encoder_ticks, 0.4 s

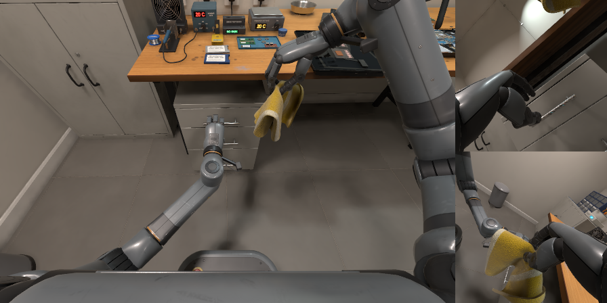R joints 49 53 -13 110 101 -92 -23, 534 -141 807, 2 10 -100, 16 98 10, 3, tips 23 43 121, 25 65 126, 6 60 124, -13 56 121. L joints 8 13 -39 90 -81 -41 95, 616 35 575, 82 2 -57, -57 1 -82, 36, tips 17 -21 124, 26 -73 125, 6 -74 124, -15 -74 121. Torso joints 321. Base. Head 0 53. Camera 125 0 1068, 61 0 -80, 0 -100 0
2601,2656,1905,3296,3195,1005,1782,3,23,43,121,25,65,126,6,60,124,-13,56,121,2135,2193,1608,3071,1125,1586,3123,36,17,-21,124,26,-73,125,6,-74,124,-15,-74,121,321,0,0,2048,2048,2648

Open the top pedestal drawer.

2606,2655,1905,3292,3198,1002,1783,0,21,66,109,23,42,117,6,52,120,-14,57,121,2171,2192,1576,3025,1086,1536,3191,36,17,-21,124,26,-74,125,6,-74,125,-15,-74,121,321,0,0,2048,2048,2648
